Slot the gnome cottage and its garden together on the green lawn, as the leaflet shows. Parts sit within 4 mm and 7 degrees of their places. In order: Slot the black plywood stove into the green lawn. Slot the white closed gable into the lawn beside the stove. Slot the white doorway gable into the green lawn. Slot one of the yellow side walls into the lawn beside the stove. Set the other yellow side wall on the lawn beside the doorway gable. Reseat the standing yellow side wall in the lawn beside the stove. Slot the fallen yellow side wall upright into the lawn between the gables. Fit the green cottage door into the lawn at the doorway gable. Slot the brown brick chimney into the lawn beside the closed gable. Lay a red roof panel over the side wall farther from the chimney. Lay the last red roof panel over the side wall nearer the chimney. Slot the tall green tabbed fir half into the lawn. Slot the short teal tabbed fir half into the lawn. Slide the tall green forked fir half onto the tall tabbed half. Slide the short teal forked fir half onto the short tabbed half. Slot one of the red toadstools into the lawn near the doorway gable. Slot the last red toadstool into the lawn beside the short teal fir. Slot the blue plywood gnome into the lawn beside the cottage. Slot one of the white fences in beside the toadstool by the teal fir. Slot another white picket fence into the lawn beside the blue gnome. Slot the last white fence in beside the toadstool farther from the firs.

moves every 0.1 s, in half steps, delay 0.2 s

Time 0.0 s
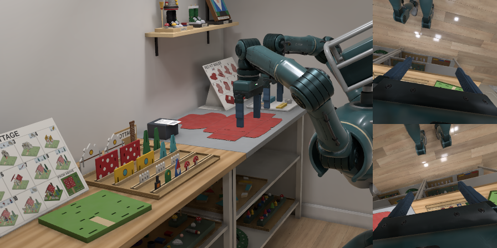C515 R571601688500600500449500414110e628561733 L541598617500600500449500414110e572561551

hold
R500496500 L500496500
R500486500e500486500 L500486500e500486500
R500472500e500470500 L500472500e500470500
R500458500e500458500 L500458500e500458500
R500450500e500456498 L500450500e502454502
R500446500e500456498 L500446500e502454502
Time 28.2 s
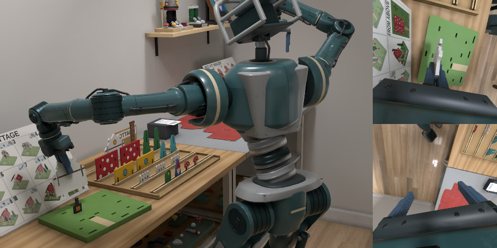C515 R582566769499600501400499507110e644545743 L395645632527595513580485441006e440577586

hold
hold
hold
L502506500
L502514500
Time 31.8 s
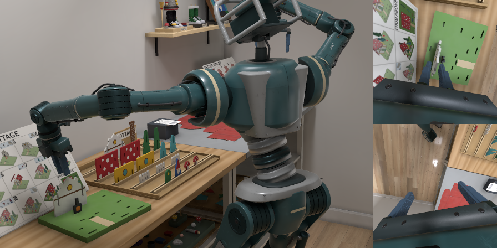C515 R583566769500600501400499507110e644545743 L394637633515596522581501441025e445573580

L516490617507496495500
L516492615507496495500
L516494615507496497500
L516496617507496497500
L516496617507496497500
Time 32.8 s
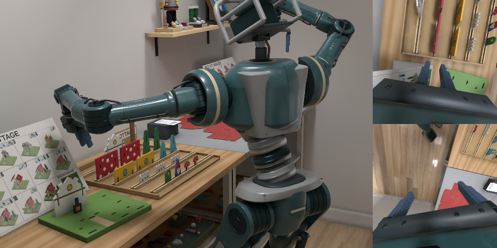C515 R582566769500600501400500507110e644545743 L401634693521592532585499447025e428590614

L517506613507494497500
L519508614507496497500
L519510614507496497500
L519514612507496497500
L519516612505496497500
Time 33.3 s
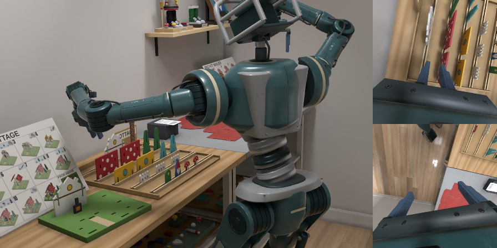C515 R582566769500600501400500507110e644545743 L406636722523590538587499450025e427595638

L517524593
L516530566502498500500
L510528534
L504516513502500500500
L500504502
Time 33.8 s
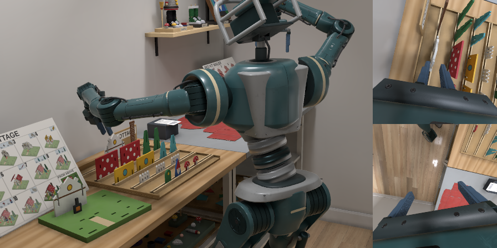C515 R582566769500600501400500507110e644545743 L410641746523588541588499452025e433597658

hold
hold
L506520511
L510540520
L514550523
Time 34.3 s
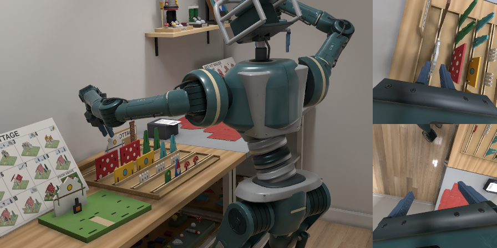C515 R582566769500600501400499507110e644545743 L410644747523588542588500452025e433598659

L510544520
L509536516
L508530514
L506522511
L505516507
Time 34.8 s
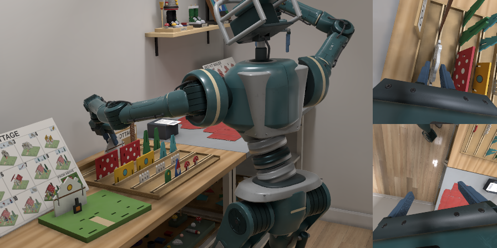C515 R582566769500600501400499507110e644545743 L413655752523588542588499452025e437602664

hold
hold
hold
L500500500500500500475
hold
hold
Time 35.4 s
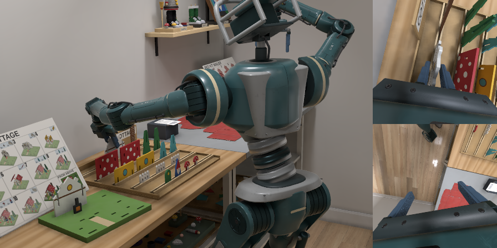C515 R582566769500600501400499507110e644545743 L414657753523588542588499452025e438603665

hold
hold
hold
L500484500
L500456500
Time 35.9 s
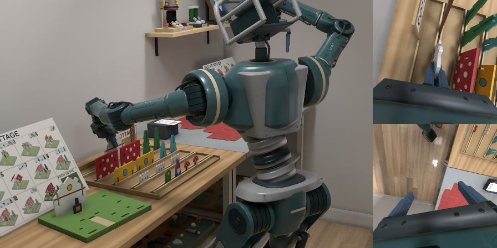C515 R582566769500600501400499507110e644545743 L414657753523588541588499452006e438603666

L498426487
L498410467500502498500
L497408442
L498420424499502496500
L500436408497504495500
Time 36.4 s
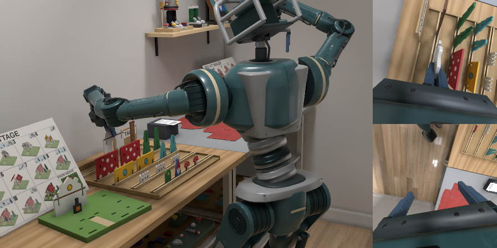C515 R582566769500600500400499507110e644545743 L414639747524588542587499451006e432596657

L499448400
L498456394497504495500
L497466391497504495500
L497472391497504495500
L497478387497504495500
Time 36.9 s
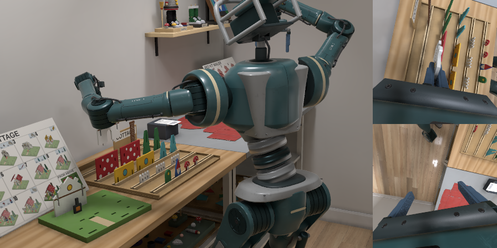C515 R582566769499600500400499507110e644545743 L413625722527588539586496449006e427592633

L499482388
L497488387497504495500
L497492387
L497494387497504495500
L497498387
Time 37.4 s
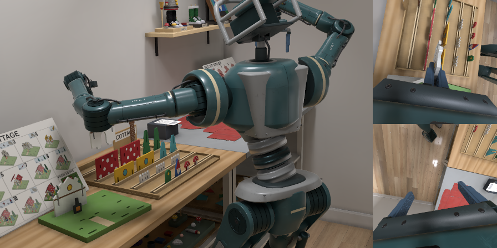C515 R582566769499600500400499507110e644545743 L413621692531588537584493447006e430587607

L497502387498504498500
L497506387496504497500
L498510385497504495500
L497516389497504495500e547468438
L495522387497504495500
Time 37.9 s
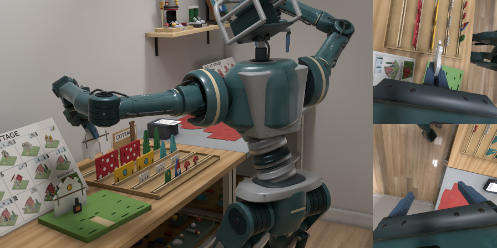C515 R582566769499600500400499507110e644545743 L413621666533588535583490445006e438578589

L497526391
L497534391496504497500
L498542396496504497500
L497550402496504497500
L497564412498502498500
